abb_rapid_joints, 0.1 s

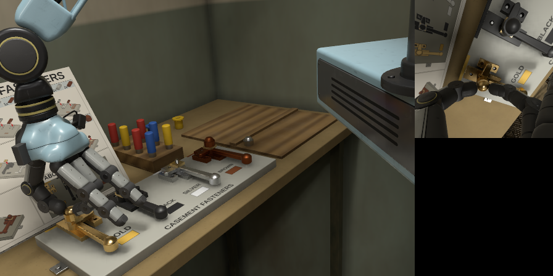R joints -44 59 42 98 -50 48 -136, 250 646 60, -3 -6 -100, -40 -91 7, 19, tips 0 -24 158, 30 124 157, 0 19 160, -30 124 157. Torso joints 622. Base. Camera -372 404 401, 94 -1 -35, -6 -99 -11
MoveAbsJ [-44.1,59.1,42.1,97.9,-50.0,48.3,-135.9], vmax, fine, tool0;
g_MoveTo 19.0;
Set_thumb [0.0,-23.8,158.3];
Set_index [30.3,124.3,157.4];
Set_middle [0.0,18.5,160.4];
Set_ring [-30.3,124.5,157.3];
Set_torso [621.7];
Set_base [0.0,0.0,0.0];

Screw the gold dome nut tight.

MoveAbsJ [-46.9,56.5,36.7,98.2,-42.7,43.9,-114.3], vmax, fine, tool0;
g_MoveTo 4.3;
Set_thumb [0.0,-19.6,156.3];
Set_index [30.3,118.7,162.0];
Set_middle [0.0,13.4,157.5];
Set_ring [-30.3,118.8,161.9];
Set_base [0.0,0.1,0.0];
